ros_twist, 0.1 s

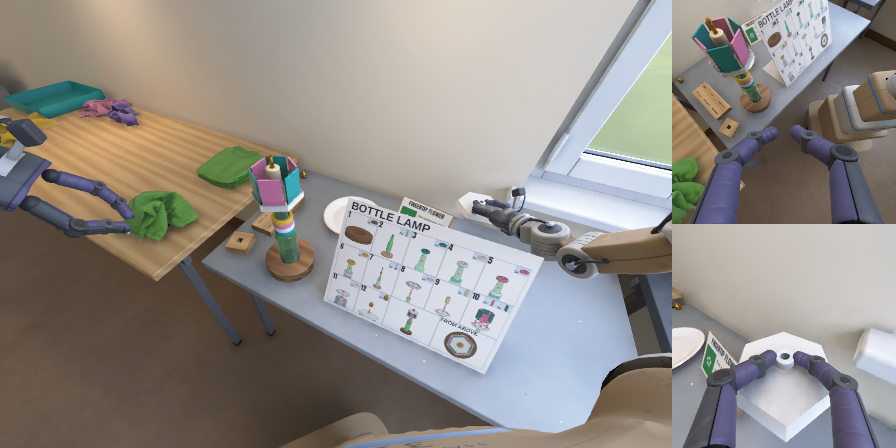R 509 -641 167, 92 -21 -34, -22 -97 0, 17, tips 0 -16 145, 0 17 146. L 483 182 398, -2 -61 -79, -100 5 -1, 13, tips 0 15 146, 0 -14 147. Base. Head -20 45. Camera 98 -30 678, 66 -24 -71, -34 -94 0

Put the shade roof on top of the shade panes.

right_twist: {linear: {x: 0.155, y: 0.033, z: 0.227}, angular: {x: 0.01, y: 0.00, z: 0.22}}
right_gripper: {position: 0.002}
right_thumb: {thumb_x: 0.000, thumb_y: 0.000, thumb_z: 0.000}
right_index: {index_x: 0.000, index_y: 0.000, index_z: 0.000}
left_twist: {linear: {x: 0.000, y: 0.000, z: 0.000}, angular: {x: 0.00, y: 0.00, z: 0.00}}
left_gripper: {position: 0.012}
left_thumb: {thumb_x: 0.000, thumb_y: 0.000, thumb_z: 0.000}
left_index: {index_x: 0.000, index_y: 0.000, index_z: 0.000}
cmd_vel: {linear: {x: 0.000, y: 0.000}, angular: {z: 0.00}}
head: {pan: 0.00, tilt: 0.00}
